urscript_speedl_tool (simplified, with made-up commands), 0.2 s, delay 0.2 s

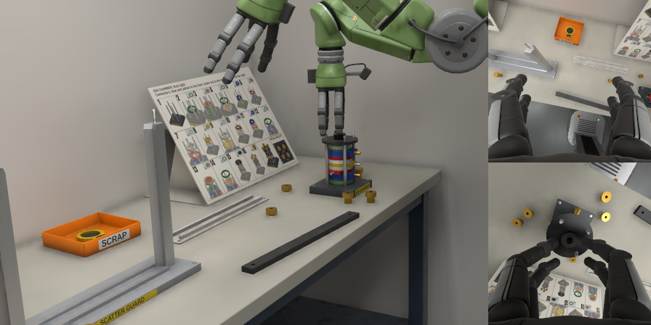R 187 325 1654, -1 100 0, -18 0 -98, 34, tips 19 -25 147, 18 25 147, -18 32 148, -18 -24 147. L -18 130 1247, -43 88 19, 40 0 92, 126, tips 18 74 147, 18 -74 147, -18 -74 147, -18 74 147. Base. Camera 478, -1 23 97, 100 5 0

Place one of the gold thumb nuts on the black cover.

right: speedl(in_tool([0.011, 0.060, -0.044, 0.00, 0.00, -0.62]), a=5)
right: rq_move(187)
right: set_thumb([0.000, 0.000, 0.000])
right: set_index([0.000, 0.000, 0.000])
right: set_middle([0.000, 0.000, 0.000])
right: set_ring([0.000, 0.000, 0.000])
left: speedl(in_tool([0.001, 0.001, 0.001, 0.00, 0.00, 0.00]), a=5)
left: rq_move(0)
left: set_thumb([0.000, 0.000, 0.000])
left: set_index([0.000, 0.000, 0.000])
left: set_middle([0.000, 0.000, 0.000])
left: set_ring([0.000, 0.000, 0.000])
set_base([0.000, 0.000, 0.00])
